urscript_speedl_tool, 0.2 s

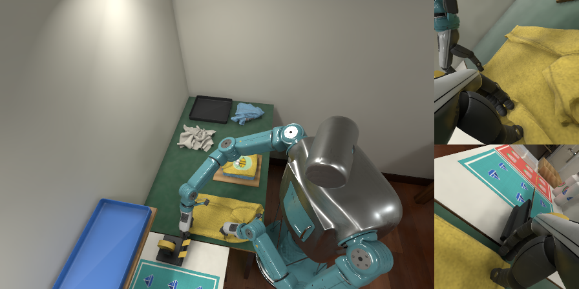R -198 1171 399, 1 100 3, -33 3 -94, 23, tips 15 28 124, 21 65 125, 4 67 125. L 8 1171 376, 0 100 0, 94 0 -35, 27, tips 15 -26 124, 21 -68 125, 4 -68 125. Base. Camera 1195, -4 78 62, 100 5 0

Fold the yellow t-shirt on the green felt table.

speedl(in_tool([0.004, -0.001, 0.007, 0.00, 0.00, 0.00]), a=5) # right
rq_move(194) # right
set_thumb([0.000, 0.000, 0.000]) # right
set_index([0.000, 0.000, 0.000]) # right
set_middle([0.002, -0.006, -0.001]) # right
speedl(in_tool([0.000, -0.001, 0.017, 0.00, 0.00, 0.00]), a=5) # left
rq_move(182) # left
set_thumb([0.000, 0.000, 0.000]) # left
set_index([0.000, 0.000, 0.000]) # left
set_middle([0.000, 0.000, 0.000]) # left
set_base([0.000, 0.000, 0.00])
